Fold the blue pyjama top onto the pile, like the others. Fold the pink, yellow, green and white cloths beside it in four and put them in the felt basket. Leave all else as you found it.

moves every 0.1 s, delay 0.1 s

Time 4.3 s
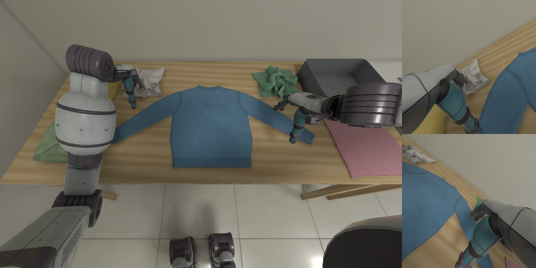C560 R577617332500600499489501599119t521486652i530630654m506630655e668511252 L427621375500600501511501401119t521514652i530370654m506370654e402635261 E494560

hold
R502501500500498500500t500503501i500497501m500496500 L499501498500502500500t500497501i500503501m500504500
R505502501500495500500t500507501i500493501m500493500 L497501496500505500500t500493501i500507501m500507500
R508503502500492500500t500510501i500490501m500490500 L494502492500509500500t500490501i500510501m500510500
R511504502500489500500t500511500i500490500m500489500 L492504489500514500500t500489500i500510500m500511500
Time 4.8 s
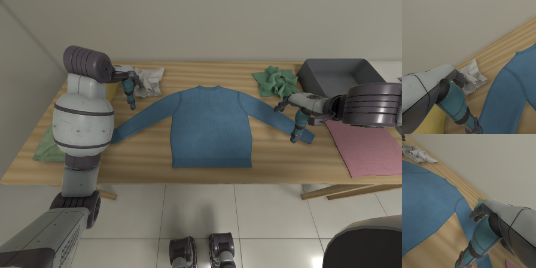C560 R578618333500600499484501599113t521491653i530624655m506625654e668508251 L426621373500600501506501400113t522509653i530376655m506375654e400635260 E494560

R514506502500487500500t500510500i500490500m500489500 L492505487500516500500t500490500i500510500m500511500
R515506503500487500500t500510500i500490500m500489500 L491504487500516499500t500490500i500510500m500511500
R515505503500487500500t500511500i500489500m500489500 L491504488500516499500t500489500i500511500m500511500
R515505502500487500500t500511500i500490500m500489500 L492505488500516499500t500488500i500511500m500511500
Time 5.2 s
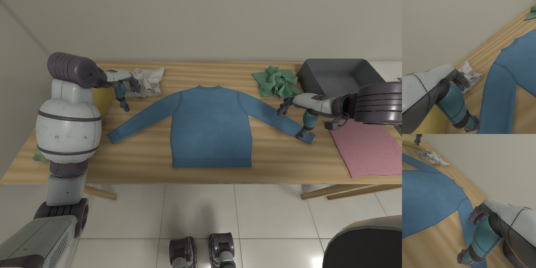C560 R584620334501600500465501594086t522504653i530611655m506611654e665497251 L423623368500600501483501402086t522496653i530389655m506389654e393634254 E494560

R515506502500487500500t500512500i500490500m500489500 L491505487499516500500t500488500i500511500m500511500
R514506502500487500500t500499500i500501500m500499500 L491505487499516500500t500501500i500499500m500501500
R514506503500487500500t500507500i500496500m500498500 L491505487500516499500t500493500i500504500m500503500
R514506503499486500500t500499500i500498500m500498500 L492505487500516499500t500501500i500502500m500502500
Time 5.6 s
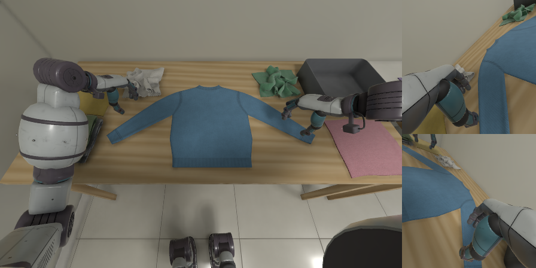C560 R590623335501600500448500585069t521513653i530603655m506602655e660488254 L419625363500600501460501409068t522487653i530397655m506398654e386632248 E494560

R514506503499486500500t500504500m500495500 L491504487499516500500t500496500m500505500
R514506503500487500500t500504500i500495500m500495500 L491505488499516500500t499500500i500501500m500501500
R514506502500487500500t500511499i500493499m500497499 L491505488499516499500t500488499i500507499m500503499
R515506502499487500500t500501500i500499500m500499500 L492504487500516499500t500499500i500502500m500502500
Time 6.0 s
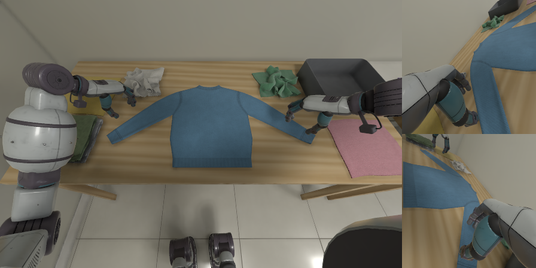C560 R596625336501600500431500573060t522518653i530598655m506597655e655481262 L416627357500600501439500421062t521484653i530401655m506401655e380629243 E494560

R515506503499487500500t500499500i500499500 L491504487500516500500t501500500i500501500m500501500e491495494
R514506503500487500500t500497500i500501500m500500501 L491505488499516500500t500503500i500499500m500501500
R514506503500487500500m500499500 L492505488499516500500m500501500
R515506503500487500500 L492504487499516500500
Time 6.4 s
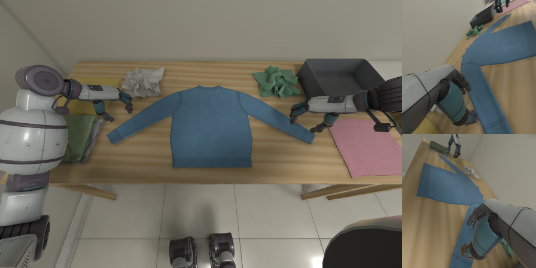C560 R602628337500600500418500558057t521519653i530596655m506597655e650478270 L412629352500600501422500438057t522481653i530404655m506403654e375626240 E494560

R515506502499486500500 L492505487499516499500
R514506502499486500500 L491505487499516499500
R514506503500487500500 L491505487499516500500
R514506503500487500500 L491504487499516500500
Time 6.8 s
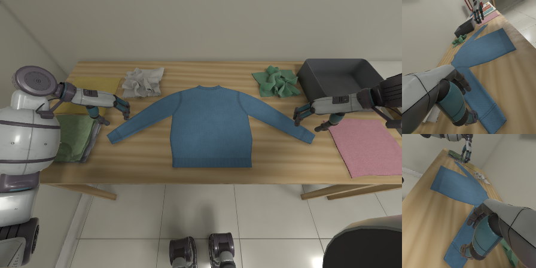C560 R608630338500600500408500540056t521519653i530596654m506596654e646478277 L409631346500600501409501458056t522481653i530404654m506404654e371623238 E494560

R514507502500487499500 L492504487499516500500
R514506503500487499500 L492505488499516500500
R512505503499489500500 L492504490500514500500e485486498
R510504502499491500500 L493503492500510500500e483483497
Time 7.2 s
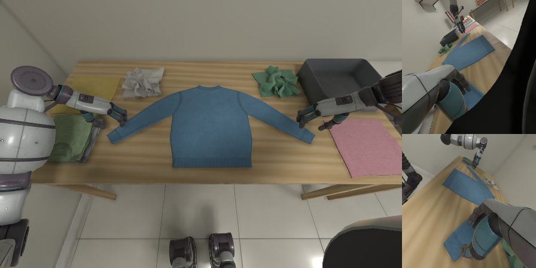C560 R614633339500600501402500522056t521519653i530596654m506596654e645481282 L405633340500600501402500481056t522481653i530404654m506404654e367620238 E494560

R506503501500495500500 L496502494499506500500e488488498
R502501500500498500500
hold
L500499501500500500500
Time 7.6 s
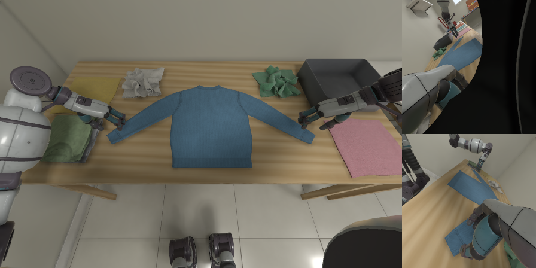C560 R616634340500600500401500515056t521519653i530596654m506596654e644483285 L404634338500600500401500489056t522481653i530404654m506404654e362615236 E494560

hold
Le492492498
Le481479496
Le474470495
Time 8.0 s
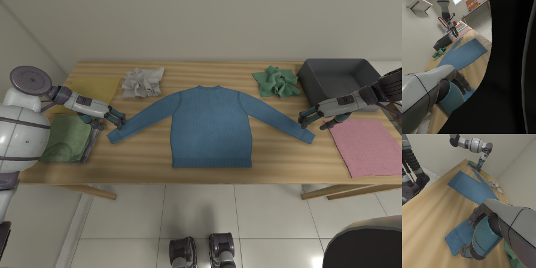C560 R616634340500600500401500515056t521519653i530596654m506596654e644483285 L404634339500600500401500489056t522481653i530404654m506404654e361614236 E494560

Le474467495
Le476467496
Le478467497
L500500500e480468498
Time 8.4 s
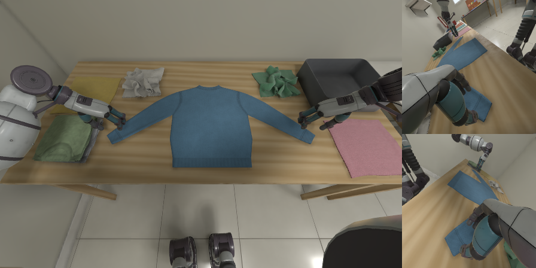C560 R616634340500600500401500515056t521519653i530596654m506596654e644483285 L404634339500600500401499489056t522481653i530404654m506404654e350601235 E494560

Le482468499
L500500500e483469500
Le485470500
Le487472501
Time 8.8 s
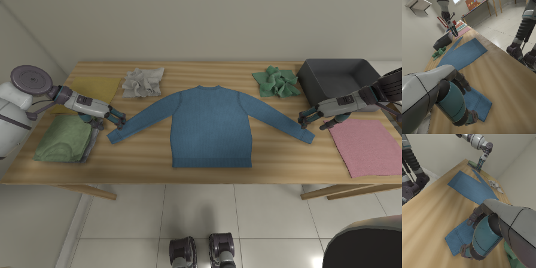C560 R616634340500600500401500515056t521519653i530596654m506596654e644482285 L404634339500600500401500489056t522481653i530404654m506404654e342587235 E494560

Le489473501
Le491475502
Le492477502
hold
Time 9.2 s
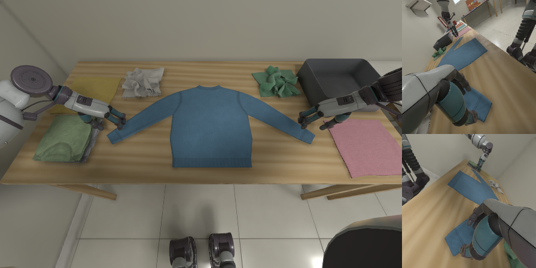C560 R616634340500600500401500515056t521519653i530596654m506596654e644483285 L404634339500600500401500489056t522481653i530404654m506404654e338576236 E494560

hold
hold
hold
L502503500
L503506500
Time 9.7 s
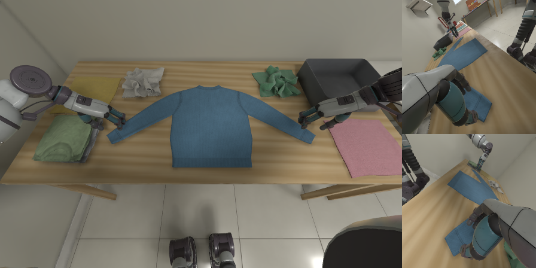C560 R616634340500600500401500515056t521519653i530596654m506596654e644482285 L404634339500600500401500489056t522481653i530404654m506404654e337573236 E494560

L505510499
L504512499
L503514499
L501514500
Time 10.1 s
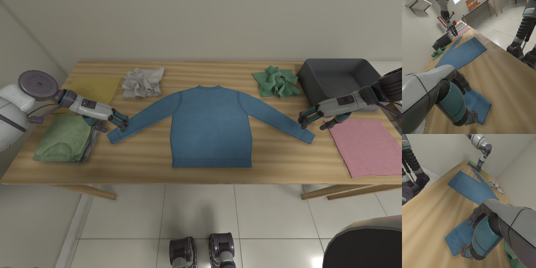C560 R616634340500600500401500515056t521519653i530596654m506596654e644483285 L406638338500600500401500489056t522481653i530404654m506404654e337574237 E494560

L501512500
L500509500e500500501
L500505500
hold
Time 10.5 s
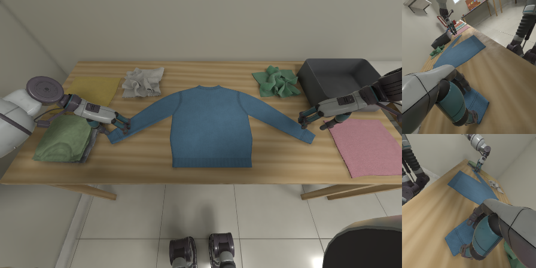C560 R616633339500600500401500515056t521519653i530596654m506596654e644482285 L406643338500600500401500489056t522481653i530404654m506404654e338576237 E494560

hold
hold
L500502500
L500503500
L500503500
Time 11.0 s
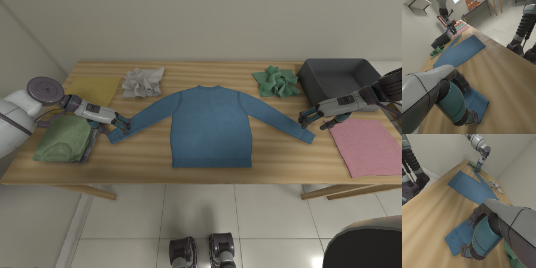C560 R616633340500600500401500515056t521519653i530596654m506596654e644482285 L406643338500600500401500489056t522481653i530404654m506404654e338576237 E494560

hold
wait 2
L500501500
L500502500
L500502500
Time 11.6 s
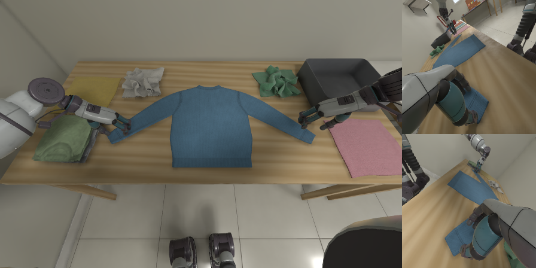C560 R616633340500600500401500515056t521519653i530596654m506596654e644482285 L406644338500600500401500489056t522481653i530404654m506404654e338576237 E494560

hold
hold
L500502500
L500503500
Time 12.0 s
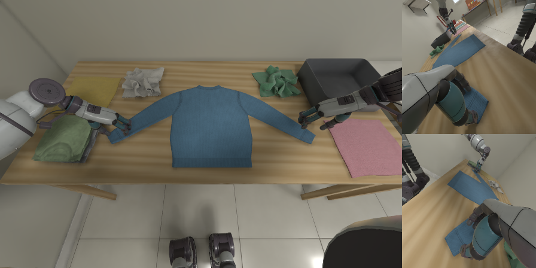C560 R616633340500600500401500515056t521519653i530596654m506596654e644482285 L406644338500600500401500489056t522481653i530404654m506404654e338576237 E494560

hold
hold
hold
L500502500
L500503500
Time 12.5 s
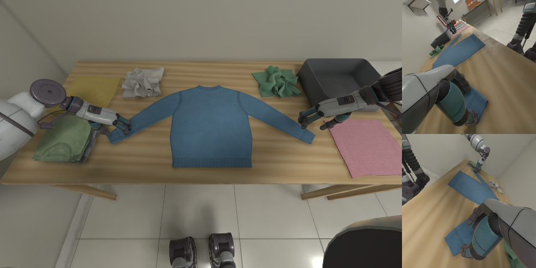C560 R616633340500600500401500515056t521519653i530596654m506596654e644482285 L406645338500600500401500489056t522481653i530404654m506404654e338577237 E494560

hold
L500501500
Lt500499500
hold
hold
L500503500
L500504500
Lm500499501
Lt500499501
Li500499501
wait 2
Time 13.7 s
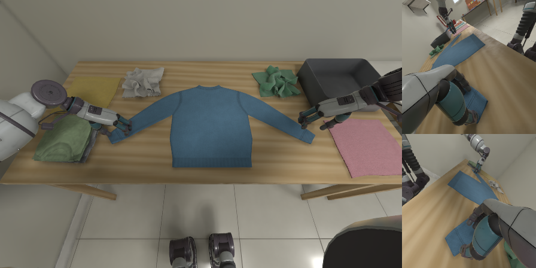C560 R616633340500600500401500515056t521519653i530596654m506596654e644482285 L406646338500600500401500489056t521481654i530404655m506404654e338577237 E494560

Li500499500m499498501
hold
Lt500497499i500502499m499500500
Lt500494500i500506500m500504500
L501504500m500505500
L502504500t500495500i500505500m500505500
L503504500t500494500i500506500m500505500
Li500506500m500505500
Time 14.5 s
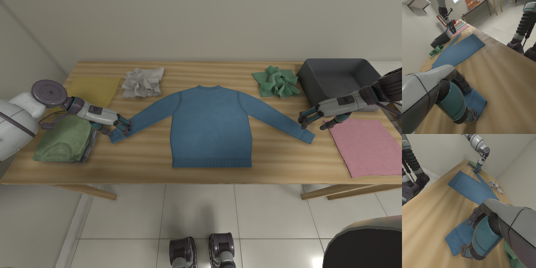C560 R616633340500600500401500515056t521519653i530596654m506596654e644482285 L406646338500600500401500489048t521477654i530409655m505408654e338577237 E494560

L502504500t500494500i500506500m500505500
L502504500t500494499i500507499m500505500
L502504500t500493499i500507499m500505500
L502504500i500506500m500505500
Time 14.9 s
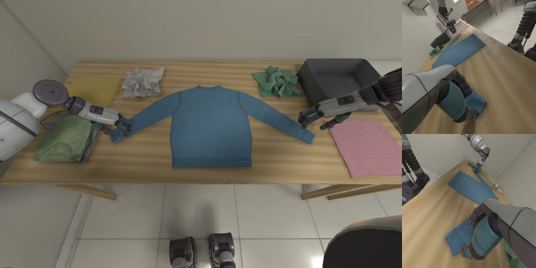C560 R616633340500600500401500515056t521519653i530596654m506596654e644482285 L407646339500600500401500488038t521473654i530415655m505414654e338577238 E494560

L503504500t501495500m500505500
Lt501496500i500504500m500505500
L502503500t500496500i500505500m500505500
L502503500t500495500i500505500m500505500
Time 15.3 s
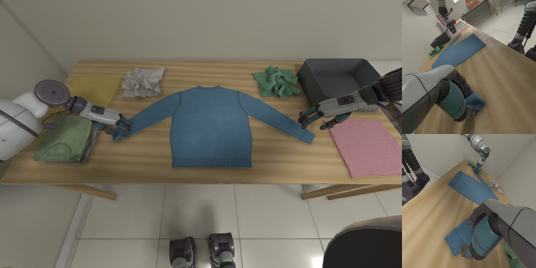C560 R616633340500600500401500515056t521519653i530596654m506596654e644482285 L408646339500600500401500488026t521468653i529421655m505420654e339578238 E494560

L503504500t500495500i500505500m500505500
L503504500t500495500i500506500m500505500
L502503500t500494500i500506500m500505500
L502503500t500494500i500506500m500505500
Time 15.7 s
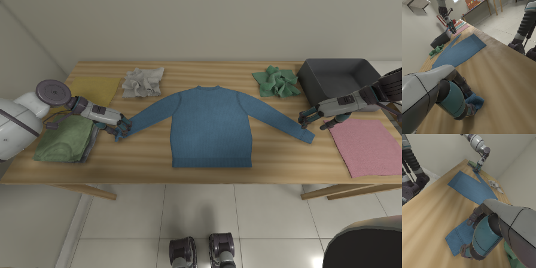C560 R616633340500600500401500515056t521519653i530596654m506596654e644482285 L409646339500600500401500489016t521463653i529427655m505426654e339578238 E494560

L502504500t500494500i500506500m500505500
L502504500t501494500i500506500m500505500
L502503500t501494500i500507499m500505500
L503504500t501493500i500506499m500506500
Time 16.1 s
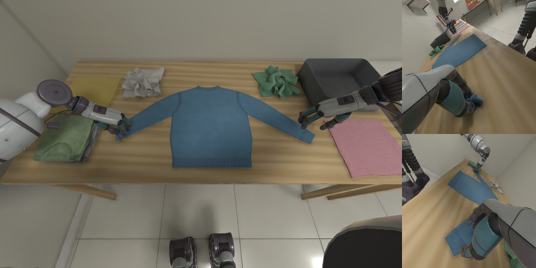C560 R616633340500600500401500515056t521519653i530596654m506596654e644482285 L410646339500600500401500489005t521458654i529434655m505431655e339579239 E494560

L503504500t500493500m500506500
Lt500494498m500502499
L501504500t502482494i500512495m501505497
Lt503472489i499519492m501509495
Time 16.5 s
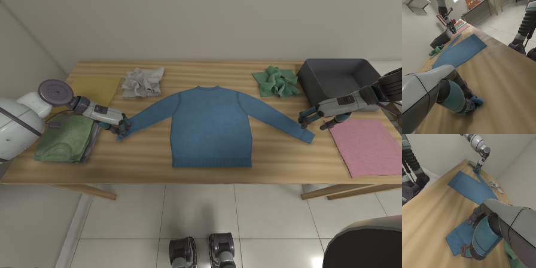C560 R616633340500600500401500515056t521519653i530596654m506596654e644482285 L411646339500600500401500489000t521455655i530436655m505437655e339579239 E494560

Lt504466486i499522490m501511495
Lt504467487m501509496
hold
hold
hold
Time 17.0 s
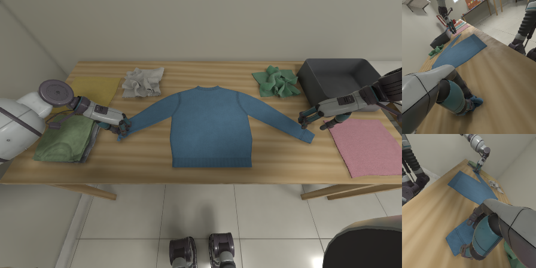C560 R616633340500600500401500515056t521519653i530596654m506596654e644482285 L411646339500600500401500489000t520454654i528436655m506439654e339579239 E494560

L501497501500500501500
L502490500500501502500
L504481500500502503500
L507474500500502503500
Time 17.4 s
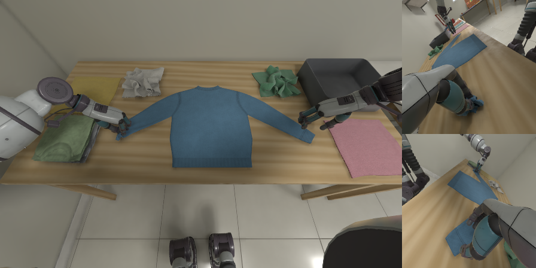C560 R616633339500600500401500515056t521519653i530596654m506596654e644482284 L412643339498600500401498489000t520454654i528436655m506439654e339578239 E494560

L511472499500502504500
L514473499500502504500
L516475499500502504500e501494512
L518477499500501504500
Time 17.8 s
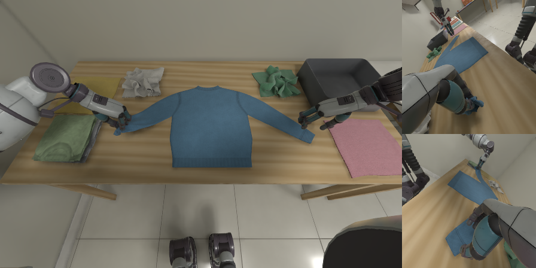C560 R616633340500600500401500515056t521519653i530596654m506596654e644482285 L417631339492600501401492492000t520454654i528436655m506439654e339576243 E494560

L520478499500501503500
L522479499500502503500
L523481499500502503500
L524483498499502503500
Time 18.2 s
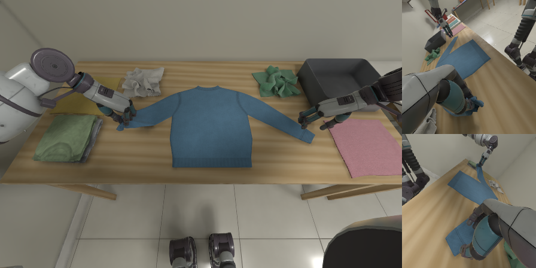C560 R616633340500600500401500515056t521519653i530596654m506596654e644482285 L425622338487599501401487495000t520454654i528436655m506439654e341575249 E494560

L526485498499501503500
L527486499500501503500
L528488498500502503500
L528489498500502503500
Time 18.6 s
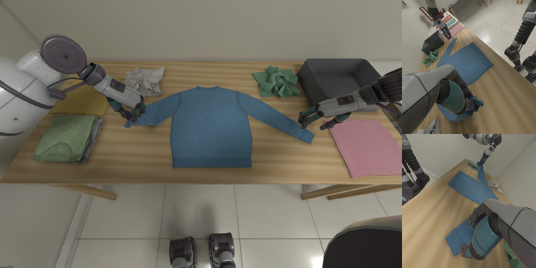C560 R616633340500600500401500515056t521519653i530596654m506596654e644482285 L436615337482598501402482497000t520454654i528436655m506439654e345577258 E494560

L529490498500501503500
L529492498500501503500
L529493499500502503500e516502525
L529494499500502503500
